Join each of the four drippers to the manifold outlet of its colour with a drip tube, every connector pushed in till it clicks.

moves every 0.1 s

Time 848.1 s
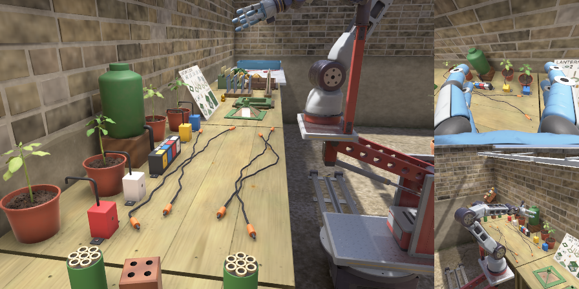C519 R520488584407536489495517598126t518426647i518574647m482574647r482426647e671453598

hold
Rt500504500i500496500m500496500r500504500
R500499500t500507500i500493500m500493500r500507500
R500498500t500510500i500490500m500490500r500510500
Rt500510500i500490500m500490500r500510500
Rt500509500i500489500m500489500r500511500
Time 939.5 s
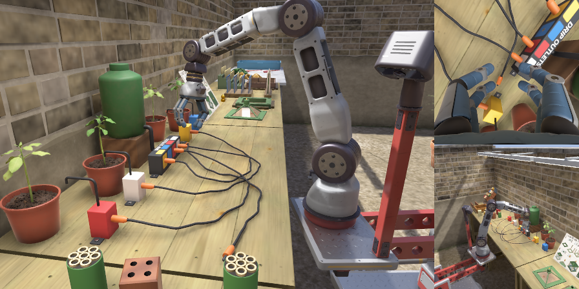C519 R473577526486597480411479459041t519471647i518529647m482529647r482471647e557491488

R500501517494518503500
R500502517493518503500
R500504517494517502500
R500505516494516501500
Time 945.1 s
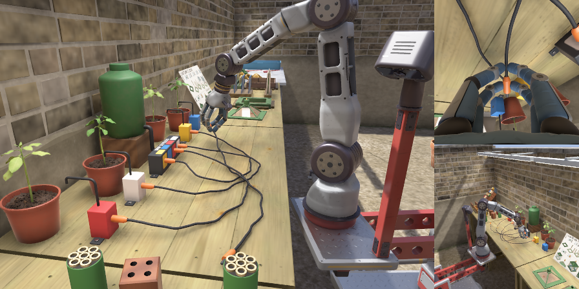C519 R494584545473594520414486450001t519491648i518509648m482512646r482488646e576486479

R524492532508484494500
R522493534508483493500
R518496536508483493500
R515497538507483493500
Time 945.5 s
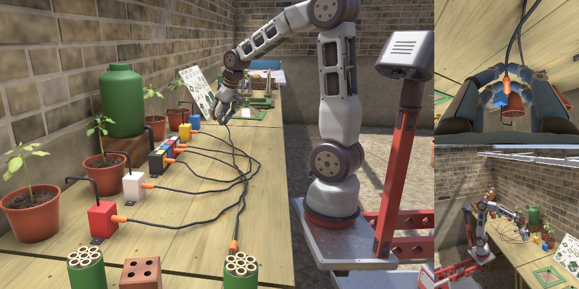C519 R502582559476594525429500430001t519491648i518509648m482512646r482488646e577486480

R512500539507483493500
R509502540507483494500
R503505540505483493500
R499506540503483492500
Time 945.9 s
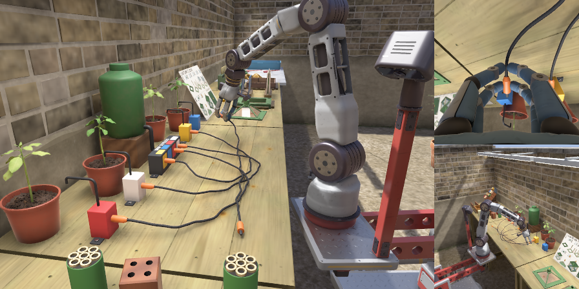C519 R506583576480594526449512415001t519491648i518509648m482512646r482488646e573488489

R495507536499484490500
R493508530495486488500
R490510526492488488500
R487510524490489488500
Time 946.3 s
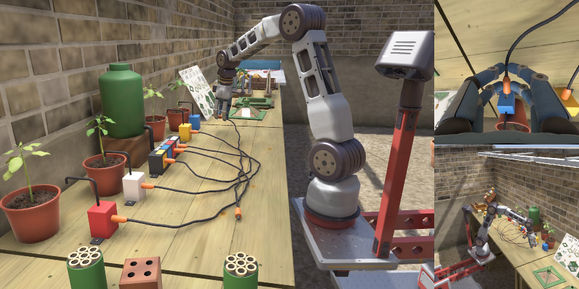C519 R503586588491598515469511406001t519491648i518509648m482512646r482488646e562494504

R483512522489489489500
R480514519490489490500
R480515514492492493500
R481514509495496495500
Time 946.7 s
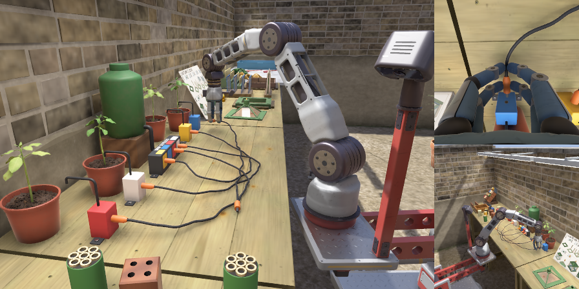C519 R495592595502600500482501402001t519491648i518509648m482512646r482488646e549506520

R488509504
hold
hold
hold
hold
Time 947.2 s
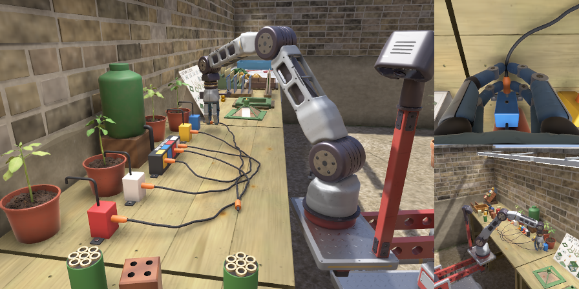C519 R493593595503600500483500402001t519491648i518509648m482512646r482488646e546509523

R498500500
R496500501500501498500
R494500501499501497500
R494499501499501497500
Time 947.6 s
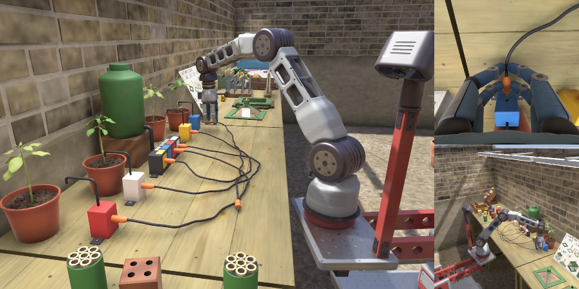C519 R492593596506600499482500402002t519491648i518509648m482512646r482488646e545511524

R494499501500502497500
R494500501
R494500501
R494500501
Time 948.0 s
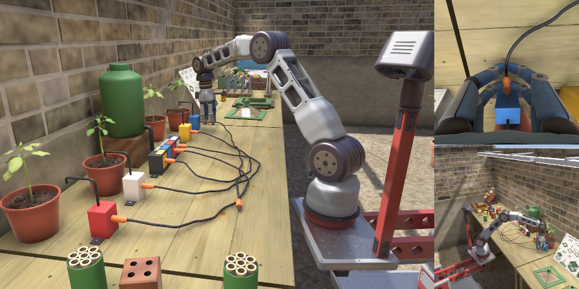C519 R489593596508600499480501402002t519491648i518509648m482512646r482488646e542513525

R493500501
R494500501
R494500501
R493500501
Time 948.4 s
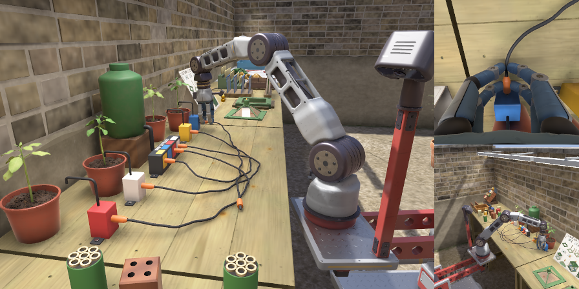C519 R487593596508600499480500402002t519491648i518509648m482512646r482488646e541514526

R493500501
R492500501
R491500502
R493500501
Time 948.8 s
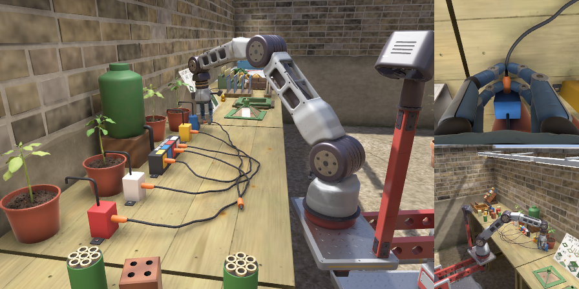C519 R486593597509600498480500402002t519491648i518509648m482512646r482488646e539516526

hold
hold
R499500500
R502500500
R502500500
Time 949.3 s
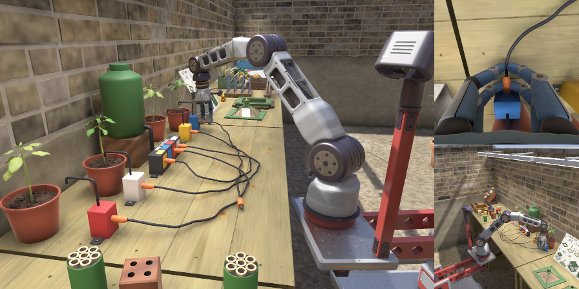C519 R486593597508600499480501402001t519491648i518509648m482512646r482488646e540515526

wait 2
Rt499528482i500461472m500466478r500535478
R500500500t499510492i500482488m500484491r500516491
Rt500488498i500510498m500508500r500492500
Rt500480499i500521499m500517501r500484501
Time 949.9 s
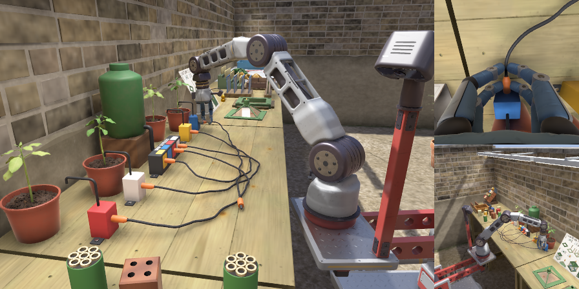C519 R486593597508600499480500402003t519489646i518508646m482513645r482486645e540515526

Rt500478500i500524500m500519501r500482501
R501498499t500487501i500517501r500486501
R505491495t500497500i500506500m500506500r500495500
R509482487501499501500m500501500
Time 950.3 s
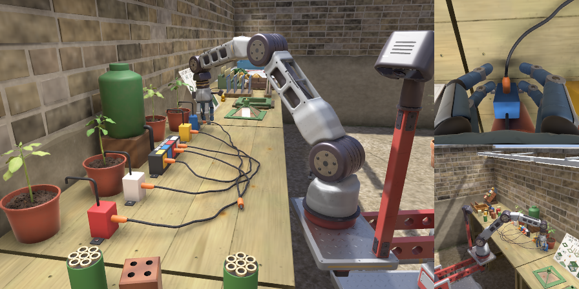C519 R487592596508600499480500402045t519469646i518530646m482531646r482470646e541514525

R513478472503497504500m500499500r500501500
R514480458506494507500
R514485453508491510500
R512490455509488510500
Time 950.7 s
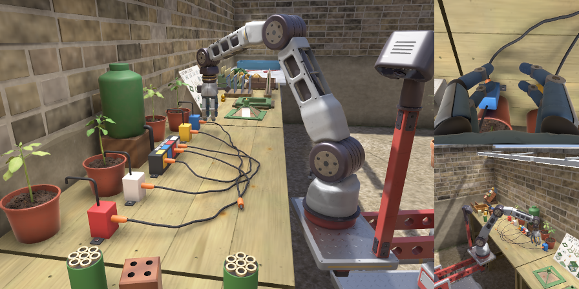C519 R492584581499600507488507401043t519471646i518530646m482530646r482471646e553499508

R511493458510486510500
R510494458510485510500
R511494456509485509500
R511495454508484507500
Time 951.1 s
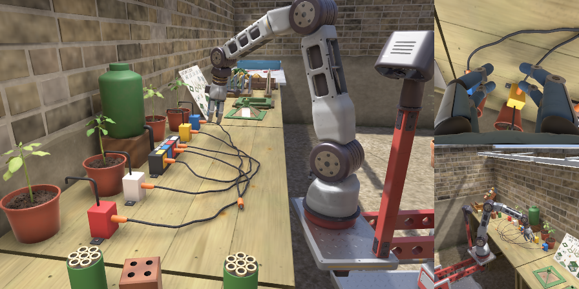C519 R495582564482596520506521402043t519471646i518530646m482530646r482471646e568489489

R511495450506483504500
R511496447504482501500
R511496445503481499500
R510496444502481498500
